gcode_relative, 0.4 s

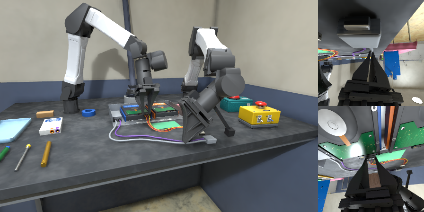R 281 -11 40, 46 1 -89, 0 100 1, 23. L 514 43 21, -6 -74 -67, 96 -23 17, 4. Camera 933 -200 254, -90 34 -27, 34 94 2

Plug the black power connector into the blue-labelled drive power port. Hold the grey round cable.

T1 G91 G1 X-2.8 Y0.3 Z-0.3 A-0.1 B0.6 C0.2 S12.9
T2 G91 G1 X0.0 Y0.1 Z0.0 A0.0 B0.0 C0.0 S0.4
